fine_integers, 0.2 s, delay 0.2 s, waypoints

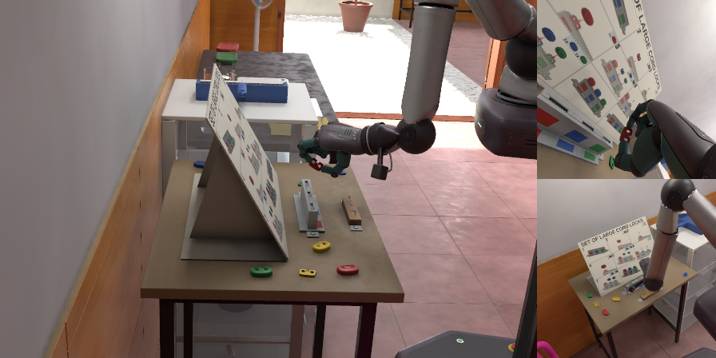R 490 177 868, 45 -44 -78, 88 5 48, 14, tips 18 26 107, 18 65 108, 6 44 65, -10 42 57, -22 41 52. Base. Camera 359 1542 1373, 15 -92 -37, -98 -18 4
48968,17653,86825,18015,16747,375,1394,1794,2596,10663,1760,6549,10780,622,4433,6529,-999,4245,5750,-2186,4090,5236,0,0,0

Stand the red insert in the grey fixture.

48676,20420,86913,14135,19330,-40,982,1697,2834,10479,1839,6072,10563,624,4432,6539,-1014,4264,5655,-2154,4085,5246,-13,11,0
